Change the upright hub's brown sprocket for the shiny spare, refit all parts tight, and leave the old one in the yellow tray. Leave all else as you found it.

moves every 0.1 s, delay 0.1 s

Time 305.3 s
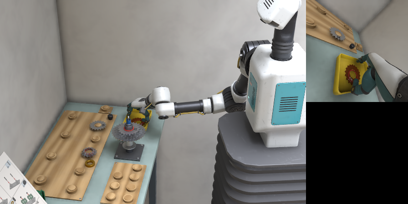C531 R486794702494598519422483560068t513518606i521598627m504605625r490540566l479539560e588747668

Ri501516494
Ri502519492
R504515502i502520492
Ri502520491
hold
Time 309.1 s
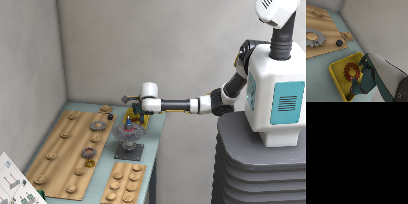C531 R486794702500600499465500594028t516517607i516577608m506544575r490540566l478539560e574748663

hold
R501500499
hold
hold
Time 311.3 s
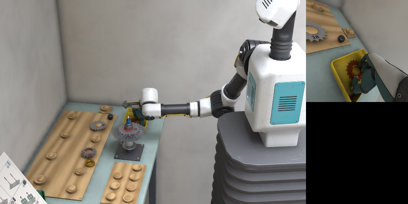C531 R486800702500600500465500594023t516521607i516573608m506544575r490540566l478539560e574749661

Rt500499500i500498500m500500499
Rt500501499i501496499m500500497r500500498l501500498
Rt500502499r500500497
Rt500505499i500495499m500500497l501500497
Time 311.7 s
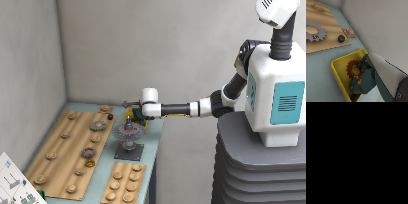C531 R486800702500600500465500594023t516520606i517572608m506544573r490540565l479539559e574749661

Rt500504499i500495499m500500497r500500497l501500497
Rm500500497r500500497
Rm500500497r500500497l500500498
Rm500500497r500500497l500500498
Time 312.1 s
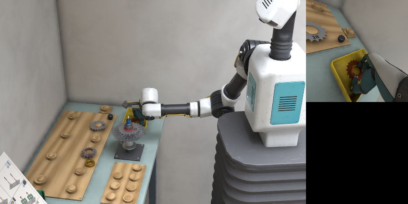C531 R486800702500600500465500594023t517520607i517572608m506544569r490540562l479539556e574749661

hold
Rm500500497r500501498l500501498
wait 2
R500497499m500501499r499501499l500501499
R500493499
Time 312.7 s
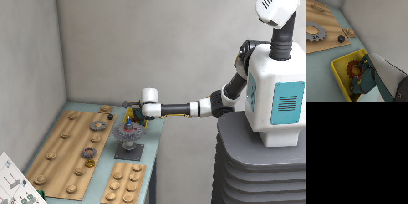C531 R486800702500600500465500594023t517520607i517572608m506544565r490541558l479540553e574749661

R500487500
R501481500
R501476499
R501475499
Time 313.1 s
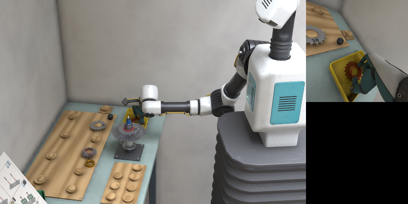C531 R486795702500600500465500594023t516521607i517572608m506545564r490541558l478541552e575748662

R500482499
hold
R500497499
hold
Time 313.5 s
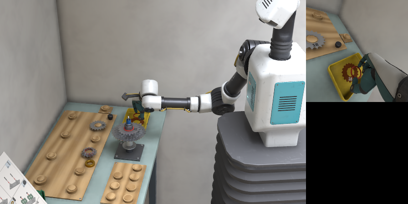C531 R486790702500600500465500594023t516521607i517572608m506545564r490541558l478541552e575747665

hold
R500489499500499500500
R497481498500498500500
R488479497501493500500
R477485494501487500500
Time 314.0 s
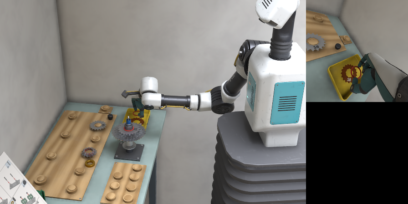C531 R485786702500600500463500593023t516521607i517572608m506545564r490541558l478541552e575747666

R469491492500483500500
R465494491500481500500
R464496491500480500500
R464496492500479500500
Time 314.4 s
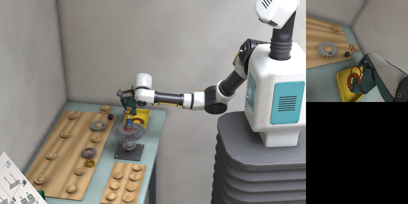C531 R473783699500600500444500583023t516521607i517572608m506545564r490541558l478541552e568745664

R464496492500480501500
R464496491500480501500
R465496491500480501500
R465495491500480500500
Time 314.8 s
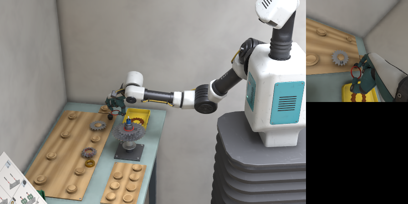C531 R459783697500600500424501565023t516521607i517572608m506545564r490541558l478541552e557742660

R466496492500480501500
R466498492500481501500
R471504493501483501500
R476509494501487501500
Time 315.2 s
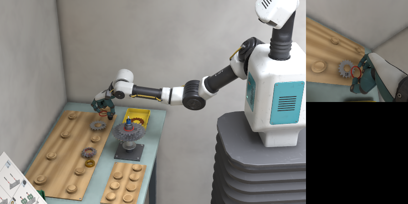C531 R446782694500600499410501543023t516521607i517572608m506545564r490541558l478541552e545736657

R486517495500491500500
R493521497
R499522498500498500500
R501519499
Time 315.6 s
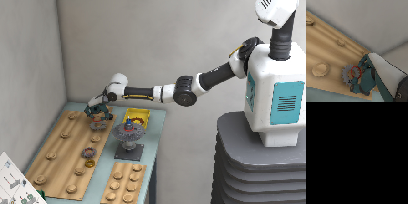C531 R440790693501600499406501533023t516521607i517572608m506545564r490541558l478541552e536729654

R502512499
hold
hold
hold
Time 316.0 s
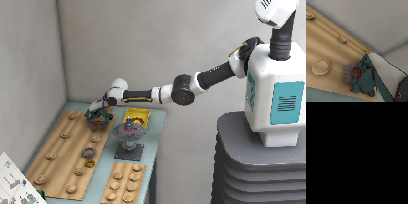C531 R440794693500600500405500533023t516521607i517572608m506545564r490541558l478541552e534727653

hold
hold
R503497499
hold
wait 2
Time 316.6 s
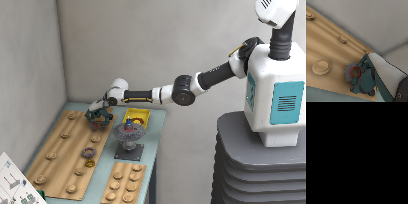C531 R441794693501600500405501533023t516521607i517572608m506545564r490541558l478541552e535728653

hold
R501499499
R501501499
R501503498
R501502498
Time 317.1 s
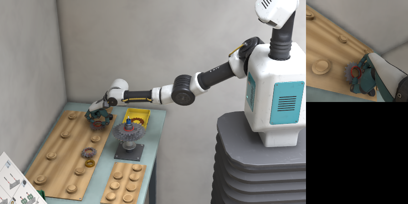C531 R440795693500600500405501533023t516521607i517572608m506545564r490541558l478541552e534727653

R501500499
hold
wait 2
Rt500503499i501496498
Rt500501500i500499500
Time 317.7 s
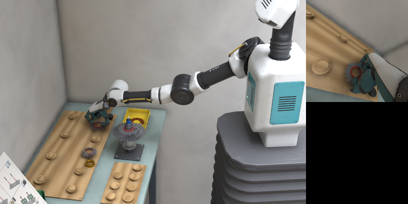C531 R440796693500600500405500533023t516521607i517572608m506545564r490541558l478541552e533726652

Rt500499500i500501500
Rt498496500i499504500
Rt498495500i499506500
Rt500496500m500499503r500500502l500500502
